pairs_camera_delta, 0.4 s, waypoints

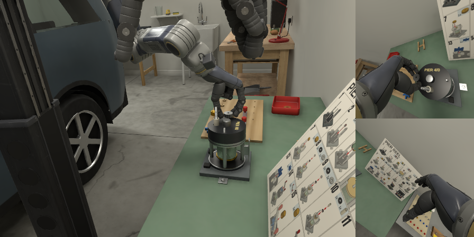R 6 -69 246, 8 91 42, 99 -4 -11, 96, tips 15 -12 123, 21 106 124, 4 106 125, -13 107 122, -28 104 102. L 138 -17 719, 8 91 41, -96 18 -22, 25, tips 16 -26 124, 24 -66 125, 6 -65 125, -10 -43 56, -22 -41 51. Base. Camera 1288, -8 -91 -42

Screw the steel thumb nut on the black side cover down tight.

R: position x=+0 y=+1 z=-1 rotation rx=+0.0 ry=+0.0 rz=-0.1 | L: position x=+0 y=-2 z=-3 rotation rx=-2.7 ry=-33.1 rz=-15.6 grip=+3 thumb thumb_x=+0 thumb_y=+0 thumb_z=+0 index index_x=+0 index_y=-1 index_z=+0 middle middle_x=+0 middle_y=-3 middle_z=+0 ring ring_x=+0 ring_y=+1 ring_z=+4 little little_x=+1 little_y=+2 little_z=+5 | base forward=+0 left=+0 turn_left=+0.0
